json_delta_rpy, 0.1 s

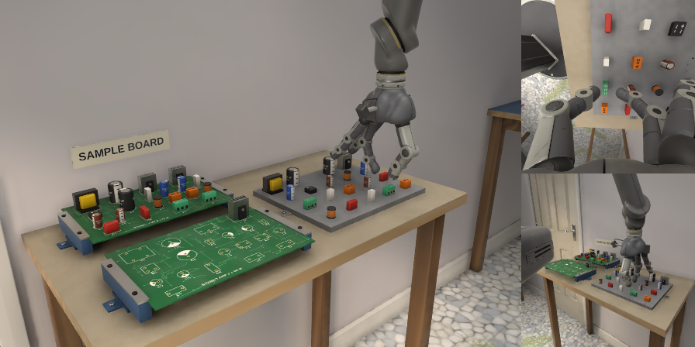R 339 -333 68, 0 1 -100, 77 -64 -1, 27, tips 0 -26 175, 30 120 162, 0 24 178, -30 120 162. Base. Camera 395 658 404, 21 -92 -34, -98 -21 -2

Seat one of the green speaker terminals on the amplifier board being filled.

{"arm": {"position": {"x": -2.3, "y": -1.6, "z": -5.8}}}
